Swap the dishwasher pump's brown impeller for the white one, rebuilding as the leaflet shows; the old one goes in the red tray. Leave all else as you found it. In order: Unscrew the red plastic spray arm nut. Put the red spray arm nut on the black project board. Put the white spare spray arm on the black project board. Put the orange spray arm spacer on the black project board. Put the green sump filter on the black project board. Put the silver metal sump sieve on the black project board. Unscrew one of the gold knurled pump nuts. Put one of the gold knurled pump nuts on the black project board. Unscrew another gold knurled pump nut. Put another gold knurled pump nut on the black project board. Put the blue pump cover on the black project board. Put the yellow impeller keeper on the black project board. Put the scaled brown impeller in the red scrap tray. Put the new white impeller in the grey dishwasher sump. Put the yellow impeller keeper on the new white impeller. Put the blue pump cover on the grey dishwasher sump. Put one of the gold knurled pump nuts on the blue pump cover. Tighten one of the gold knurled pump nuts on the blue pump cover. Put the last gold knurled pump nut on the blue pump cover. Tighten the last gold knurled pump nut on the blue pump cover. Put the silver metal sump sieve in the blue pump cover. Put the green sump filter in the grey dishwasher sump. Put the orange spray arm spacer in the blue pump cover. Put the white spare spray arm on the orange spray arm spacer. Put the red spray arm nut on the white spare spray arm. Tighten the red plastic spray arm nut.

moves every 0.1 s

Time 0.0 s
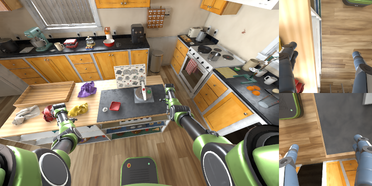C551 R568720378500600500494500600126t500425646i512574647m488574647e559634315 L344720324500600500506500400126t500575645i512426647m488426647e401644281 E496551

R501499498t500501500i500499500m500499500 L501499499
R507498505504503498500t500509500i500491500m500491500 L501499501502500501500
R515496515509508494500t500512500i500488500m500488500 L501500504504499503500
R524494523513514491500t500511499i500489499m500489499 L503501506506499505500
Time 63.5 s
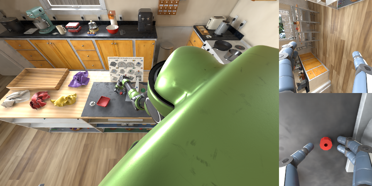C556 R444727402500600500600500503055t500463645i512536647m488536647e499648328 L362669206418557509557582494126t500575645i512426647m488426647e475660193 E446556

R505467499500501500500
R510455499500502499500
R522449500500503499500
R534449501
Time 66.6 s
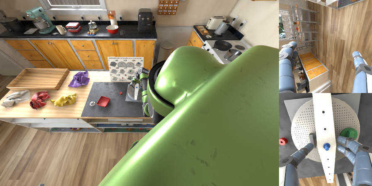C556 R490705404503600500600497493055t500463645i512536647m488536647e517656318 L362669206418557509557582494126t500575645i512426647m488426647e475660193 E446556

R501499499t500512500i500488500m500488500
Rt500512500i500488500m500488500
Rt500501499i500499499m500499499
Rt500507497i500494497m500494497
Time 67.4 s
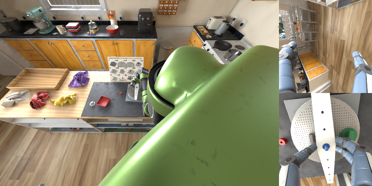C556 R490705404503600500600497493037t500474644i512528646m488528646e517656318 L362669206418557509557582494126t500575645i512426647m488426647e475660193 E446556

Rm500482495
R500494499
R500487499
R500477499
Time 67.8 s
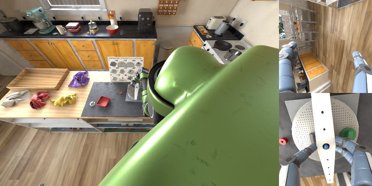C556 R490703404503600500600497493037t500474644i512528646m488528647e517656318 L362669206418557509557582494126t500575645i512426647m488426647e475660193 E446556

R500469499
R504469496500501500500
R511475490500503500500
R523489482500507500500
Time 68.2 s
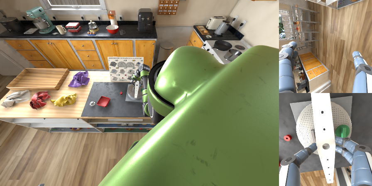C556 R492694403503600500600497492037t500474644i512528646m488528646e517656318 L362669206418557509557582494126t500575645i512426647m488426647e475660193 E446556

R536504473500511500500
R546516467500514500500
R551524462500516500500
R553529461500517500500
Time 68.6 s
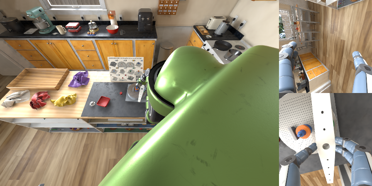C556 R506699393502600500597498476037t500474644i512528646m488528646e521660306 L362669206418557509557582494126t500575645i512426647m488426647e475660193 E446556

R553531460500517500500
R552532461500517499500
R552533461500517499500
R551535462499517499500
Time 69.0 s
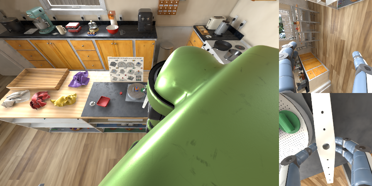C556 R521709382502600499592498460037t500474644i512528646m488528646e522662291 L362669206418557509557582494126t500575645i512426647m488426647e474660193 E446556

R550537464500517499500
R542539469500515499500
R530540477500511499500
R517535486500507499500
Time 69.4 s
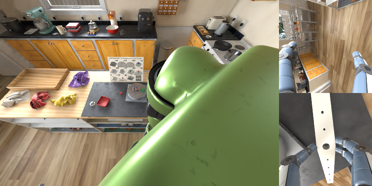C556 R536723371502600498583498444037t500474644i512528646m488528646e520662282 L362669206418557509557582494126t500575645i512426647m488426647e474660193 E446556

R508526493
R503516497
hold
R500503499500500500500
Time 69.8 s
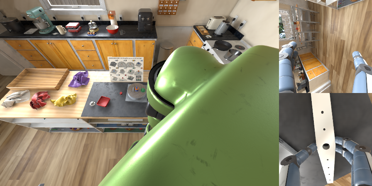C556 R538729370502600498582497442037t500474644i512528646m488528646e519662281 L362669206418557509557582494126t500575645i512426647m488426647e474660193 E446556

hold
hold
hold
Rt500509498i500491498m500491498
Rt500499500i500499500m500499500
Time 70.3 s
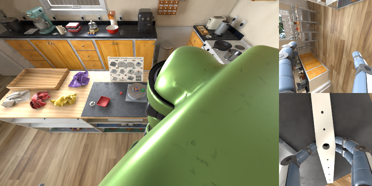C556 R538729370502600498582497442038t500473645i512528646m488528647e519662281 L362669206418557509557582494126t500575645i512426647m488426647e474660193 E446556

R501498500t500499500i500502500m500502500
Rt500498500i500503500m500503500
Rt500498500i500504500m500504500
Rt500497500i500503500m500503500
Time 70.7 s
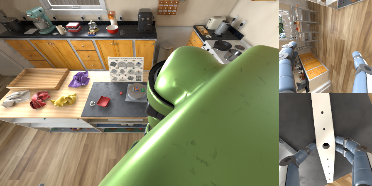C556 R538729370502600498582497442045t500469645i512532647m488532647e519662281 L362669206418557509557582494126t500575645i512426647m488426647e474660193 E446556

R500500499
Rt500497500i500502500
Rt500497501m500501500
hold
R500499499
hold
R500494499
R500486500
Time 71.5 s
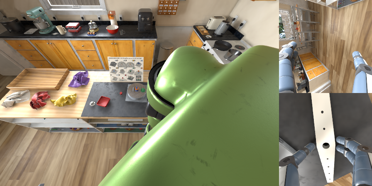C556 R538728370502600498582497442050t500465646i512533647m488533647e519662281 L362669206418557509557582494126t500575645i512426647m488426647e474660193 E446556

R497476502500499500500
R492468506500496500500
R482463513500492501500
R470462521500488501500
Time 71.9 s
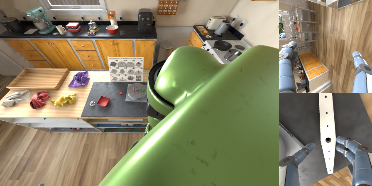C556 R535719372502600499584497445050t500465646i512533647m488533647e520662282 L362669206418557509557582494126t500575645i512426647m488426647e474660193 E446556

R461464528500486501500
R455466532500485501500
R453468534500485501500
R452469534500485501500
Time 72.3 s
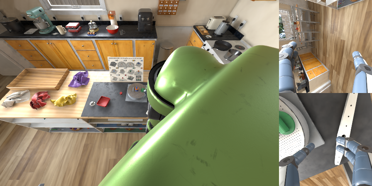C556 R522708382502600499591498460050t500465646i512533647m488533647e522662291 L362669206418557509557582494126t500575645i512426647m488426647e474660193 E446556

R451470534501484501500
R451471534501484502500
R451473534500484502500
R451475534500485502500
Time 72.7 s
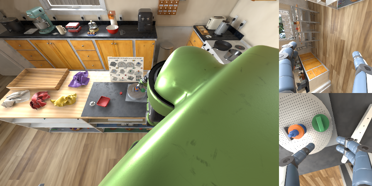C556 R507700392502600500597498474050t500465646i512533647m488533647e521660305 L362669206418557509557582494126t500575645i512426647m488426647e474660193 E446556

R455482532500486501500
R462492526500488501500
R473502519501491501500
R485511510501494501500
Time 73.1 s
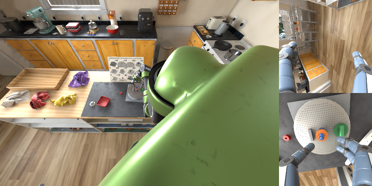C556 R492695403501600499600499491050t500465646i512533647m488533647e518656317 L362669206418557509557582494126t500575645i512426647m488426647e475660193 E446556

R494513504
hold
hold
R500501499
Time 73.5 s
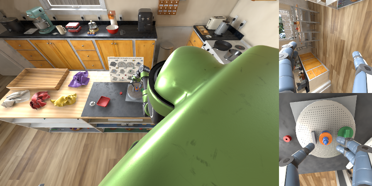C556 R490699404500600500600500494050t500465646i512533647m488533647e517656318 L362669206418557509557582494126t500575645i512426647m488426647e475660193 E446556

hold
hold
R500505499
R500511498
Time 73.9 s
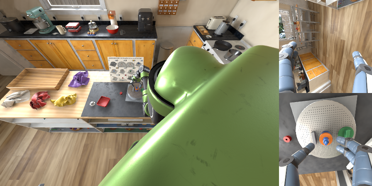C556 R490699404500600500600500494050t500465646i512533647m488533647e517656318 L362669206418557509557582494126t500575645i512426647m488426647e475660193 E446556

R500518498
R500520498
R501518499
R501513499
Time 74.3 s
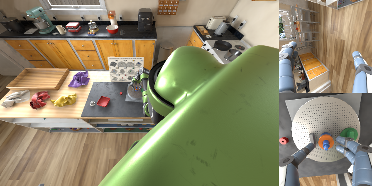C556 R490706404500600500600500494050t500465646i512533647m488533647e517656318 L362669206418557509557582494126t500575645i512426647m488426647e475660193 E446556

R501507499
hold
R500500499
hold
hold
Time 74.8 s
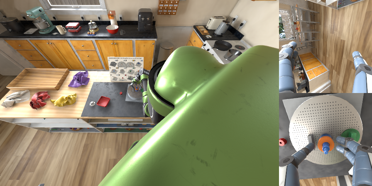C556 R490708404500600500600500494050t500465646i512533647m488533647e517656317 L362669206418557509557582494126t500575645i512426647m488426647e475660193 E446556

Rt500509500i500492500m500492500
Rt500512500i500488500m500488500
Rt500512500i500488500m500488500
Rt500503499i500498499m500498499
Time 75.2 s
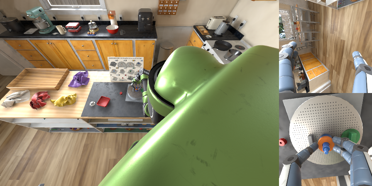C556 R490708404500600500600500494032t500475646i512524647m488525647e517656317 L362669206418557509557582494126t500575645i512426647m488426647e475660193 E446556

Rt500505498i500498499m500497499
Rt500508497i500495498m500494498
hold
Rt500508498i500493499m500492498
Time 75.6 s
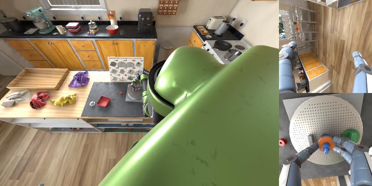C556 R490708404500600500600500494031t500476645i512525646m488525647e517656317 L362669206418557509557582494126t500575645i512426647m488426647e475660193 E446556

R501495499
R501488499
R501479499
R500471499
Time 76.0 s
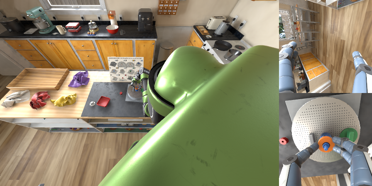C556 R490704404500600500600500493031t500476645i512524647m488525646e517656318 L362669206418557509557582494126t500575645i512426647m488426647e475660193 E446556

R499467499
R496467500500501500500
R488476502500504500500
R476490506500508500500
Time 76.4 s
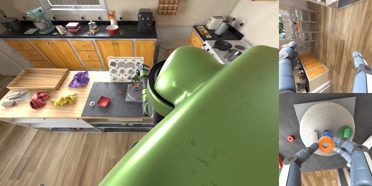C556 R488694405500600500600500491031t500476645i512524647m488525646e517656319 L362669206418557509557582494126t500575645i512426647m488426647e475660193 E446556

R462506510499512500500
R451518513500515500500
R444526515500517500500
R442530515501518500500
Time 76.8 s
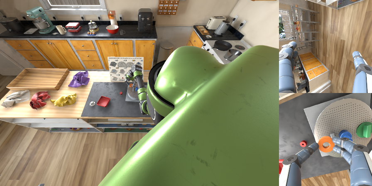C556 R473700410501600499597499475031t500476645i512524647m488525646e512654322 L362669206418557509557582494126t500575645i512426647m488426647e475660193 E446556

R442533516501519501500
R443535515501519501500
R445538515501519501500
R448541514501519500500
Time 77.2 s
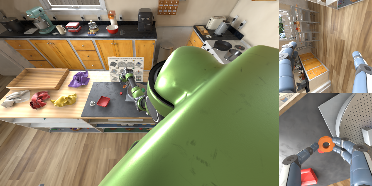C556 R454712415500600499589499455031t500476645i512524647m488525646e504650327 L362669206418557509557582494126t500575645i512426647m488426647e475660193 E446556

R458543511501517500500
R473542506502513500500
R487536502502508501500
R496527500
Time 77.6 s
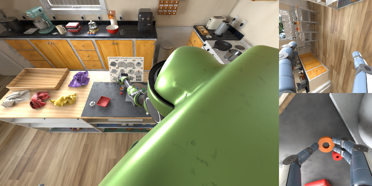C556 R445726418500600499582499442031t500476645i512524647m488525646e497644333 L362669205418557509557582494126t500575645i512426647m488426647e475660192 E446556

R499516499501502501500
hold
hold
hold
hold
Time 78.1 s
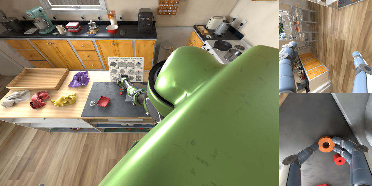C556 R445729418500600500581500442031t500476645i512524647m488525646e496643335 L362669206418557509557582494126t500575645i512426647m488426647e475660193 E446556

Rt500504499i500497499m500496499
Rt500501500i500499500m500499500
R501498499t500498500i500502500m500502500
Rt500497500i500503500m500503500
Rt500496500i500504500m500504500
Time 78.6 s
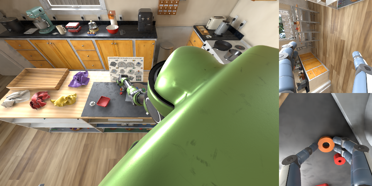C556 R445729418500600500581500442035t500474645i512526647m488526647e496643335 L362669205418557509557582494126t500575645i512426647m488426647e475660193 E446556

Rt500495500i500505500m500505500
hold
Rt500497500m500502500
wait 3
R500498499
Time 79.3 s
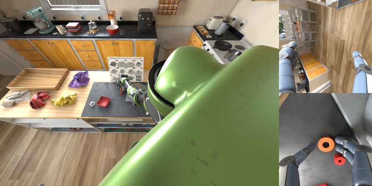C556 R445729418500600500581500442045t500468645i512531647m488531647e496643335 L362669206418557509557582494126t500575645i512426647m488426647e475660193 E446556

R500493499
R501485499
R505473498500498499500
R512461496500495499500
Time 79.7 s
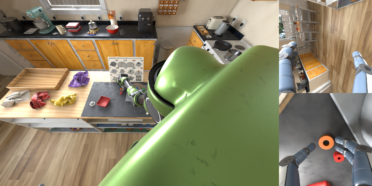C556 R445725418500600500581500442045t500468645i512531647m488531647e497645333 L362669205418557509557582494126t500575645i512426647m488426647e475660192 E446556

R524454493499492499500
R538453491499489499500
R549456488499487498500
R556460486499486498500
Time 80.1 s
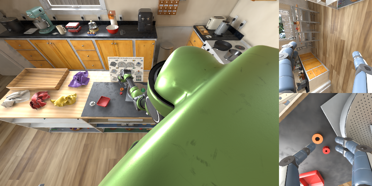C556 R453712416501600500586499449045t500468645i512531647m488531647e503650327 L362669206418557509557582494126t500575645i512426647m488426647e475660193 E446556

R559464485498486498500
R561467485498486498500
R562469485498486497500
R562470485499486497500
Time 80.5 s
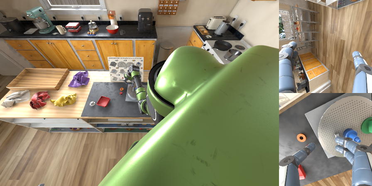C556 R474699411503600499594497465045t500468645i512531647m488531647e511654322 L362669206418557509557582494126t500575645i512426647m488426647e475660193 E446556

R563472485499486497500
R565475485499486498500
R563482485498487498500
R558492486499488498500
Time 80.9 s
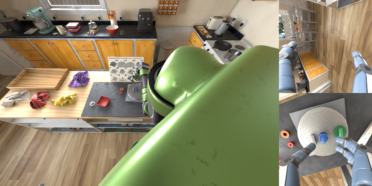C556 R495691406506600499598494480045t500468645i512531647m488531647e517655320 L362669206418557509557582494126t500575645i512426647m488426647e475660193 E446556

R546508488499489498500
R532526491499490498500
R518535495499492498500
R508534497
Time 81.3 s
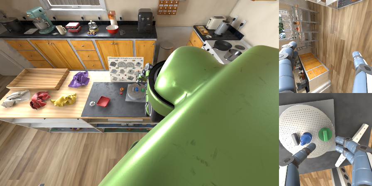C556 R507697403508600499599492492045t500468645i512531647m488531647e520656318 L362669206418557509557582494126t500575645i512426647m488426647e474660193 E446556

R503525498
hold
hold
hold
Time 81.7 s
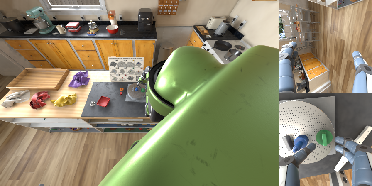C556 R508703403509600499599491494045t500468645i512531647m488531647e521657317 L362669206418557509557582494126t500575645i512426647m488426647e475660193 E446556

hold
R500505499t500504500i500496500m500496500
R501512499t500511500i500489500m500489500
R501518499t500503500i500497500m500497500
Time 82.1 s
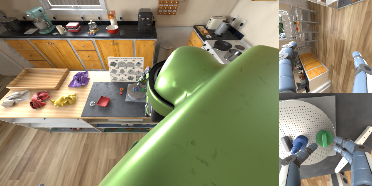C556 R508706403509600499599491494033t500474645i512525647m488525647e521657317 L362669206418557509557582494126t500575645i512426647m488426647e475660193 E446556

R501521499t500501500i500497500m500498500
R500518499t500500501i500499500m500499500
R500513498t500505499i500496499m500495499
R500507498t500503500i500496500m500496500
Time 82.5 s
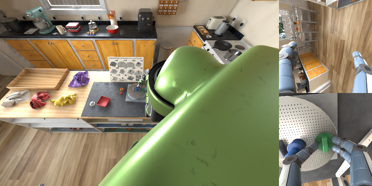C556 R508711403509600499599491494029t500476645i512523646m488522646e521657316 L362669206418557509557582494126t500575645i512426647m488426647e475660193 E446556

Ri500498500m500499500
Rt500504499i500496499m500497499
Rt500501500i500499500m500499500
Rt500503499i500497499m500497499
Rt500505499i500495499m500495499
Rt500503501i500496501m500496501
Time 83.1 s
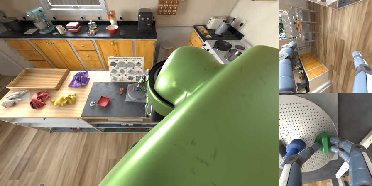C556 R508712403509600499599491494021t500480644i512518646m488519646e521657316 L362669206418557509557582494126t500575645i512426647m488426647e475660193 E446556

Rt500502501i500497501m500497501
Rt500502501i500497501m500497501
Rt500504500i500495500m500495500
Rt500505500i500495500m500495500
